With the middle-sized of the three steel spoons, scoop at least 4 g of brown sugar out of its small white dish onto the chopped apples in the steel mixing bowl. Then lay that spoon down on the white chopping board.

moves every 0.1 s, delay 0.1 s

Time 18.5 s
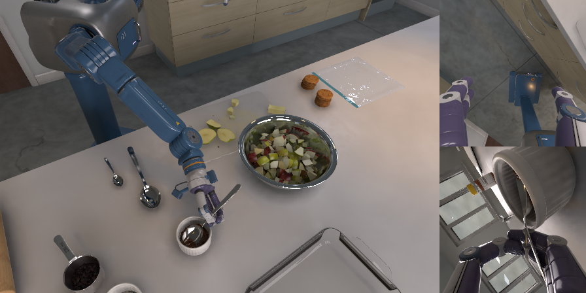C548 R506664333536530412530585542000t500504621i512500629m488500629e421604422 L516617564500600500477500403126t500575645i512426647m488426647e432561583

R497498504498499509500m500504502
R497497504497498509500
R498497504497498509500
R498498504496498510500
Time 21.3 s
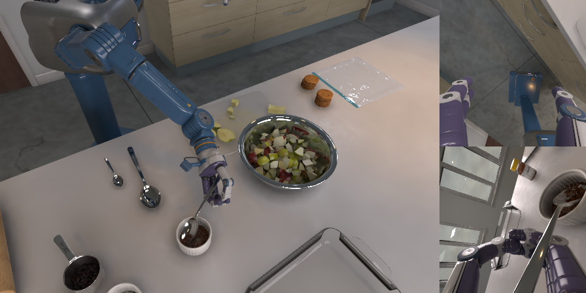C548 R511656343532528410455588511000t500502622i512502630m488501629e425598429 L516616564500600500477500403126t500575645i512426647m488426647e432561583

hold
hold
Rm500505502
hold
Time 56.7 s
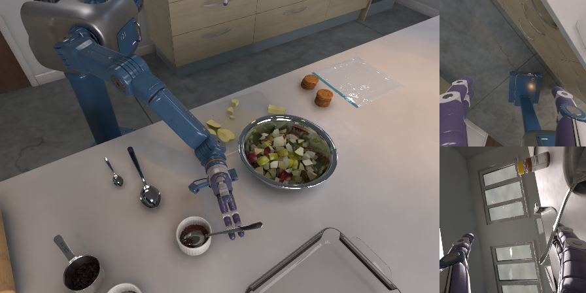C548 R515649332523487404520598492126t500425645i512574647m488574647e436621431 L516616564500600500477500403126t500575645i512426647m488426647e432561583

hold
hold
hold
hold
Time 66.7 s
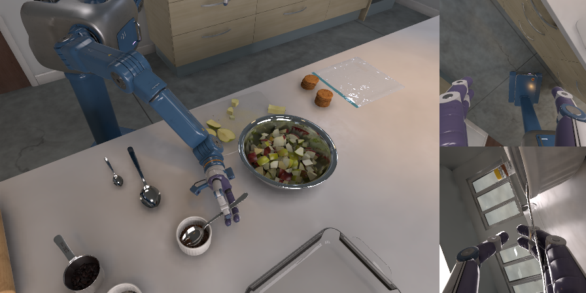C548 R514659338526494403536593504013t500485645i512515647m488515647e437619432 L516616564500600500477500403126t500575645i512426647m488426647e432561583

hold
hold
hold
hold
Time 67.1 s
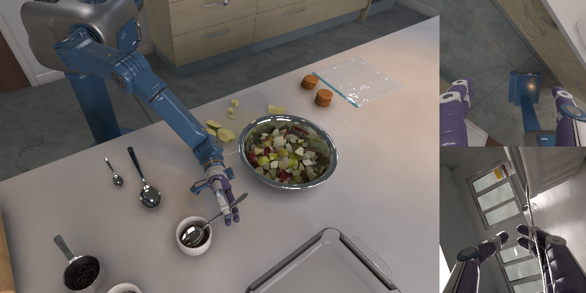C548 R514659338526494403536593504013t500485645i512515647m488515647e437619432 L516616564500600500477500403126t500575645i512426647m488426647e432561583

hold
hold
hold
hold
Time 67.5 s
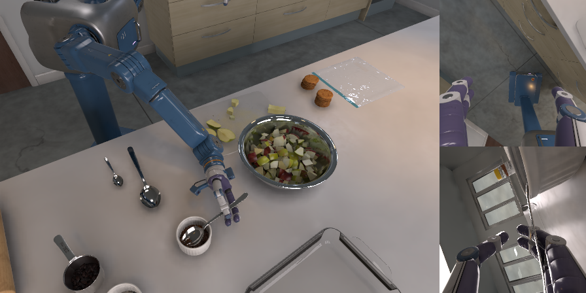C548 R514659338526494403536593504013t500485645i512515647m488515647e437619432 L516616564500600500477500403126t500575645i512426647m488426647e432561583

hold
hold
hold
R494499501501500501500
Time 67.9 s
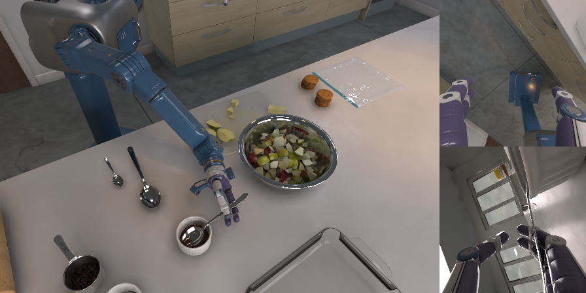C548 R514659338526494403536593504013t500485645i512515647m488515647e437619432 L516616564500600500477500403126t500575645i512426647m488426647e432561583

R494499501502498502500
R495499500502496503500
R496500500503494504500
R496501500504493506500
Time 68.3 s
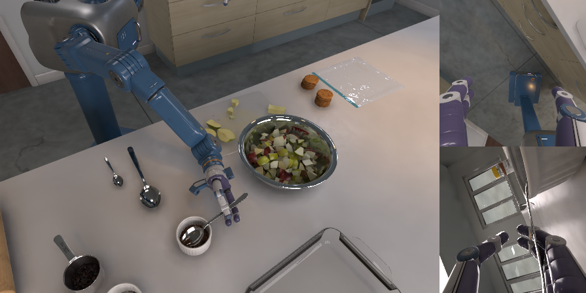C548 R514660338528497404534594507013t500485645i512515647m488515647e435617431 L516617564500600500477500403126t500575645i512426647m488426647e432561583

R496502501505492507500
R497502501505491507500
R497502501505491508500
R497502502505491508500
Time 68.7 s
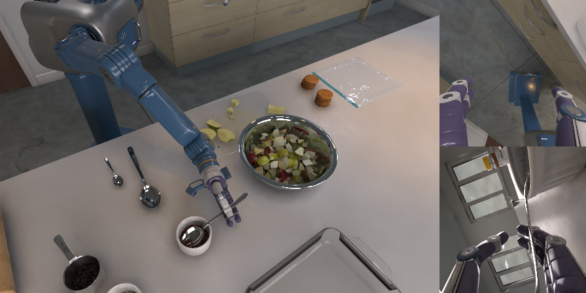C548 R516662338540507409523596517013t500485645i512515647m488515647e430611428 L516617564500600500477500403126t500575645i512426647m488426647e432561583

R496502502504491507500
R495502501504492507500
R495502500503494506500
R496500500502496504500
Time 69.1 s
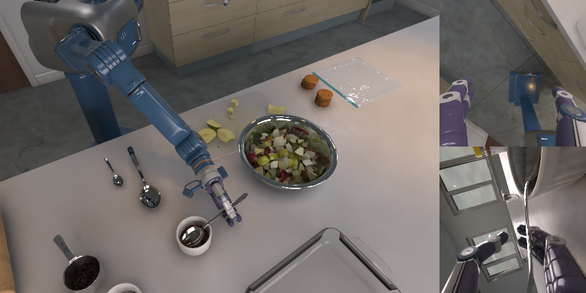C548 R516663339550516415511596525013t500485645i512515647m488515647e425607424 L516617564500600500477500403126t500575645i512426647m488426647e432561583

R495500501501497503500
R495499501
hold
hold
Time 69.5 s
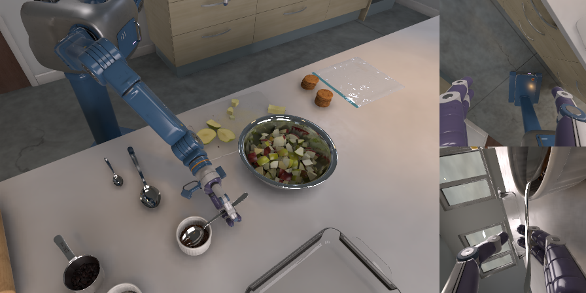C548 R517664339554521419504596528013t500485645i512515647m488515647e423606423 L516617564500600500477500403126t500575645i512426647m488426647e432561583

hold
hold
R496499499
hold
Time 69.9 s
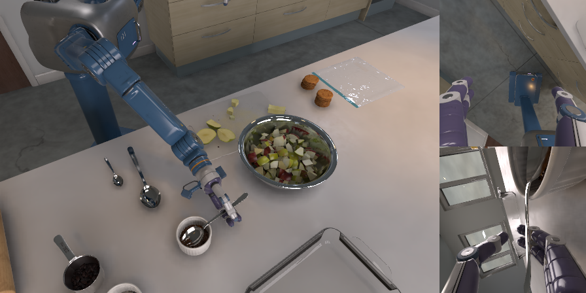C548 R517664339554521419505596528013t500485645i512515647m488515647e423606423 L516617564500600500477500403126t500575645i512426647m488426647e432561583

hold
hold
hold
hold
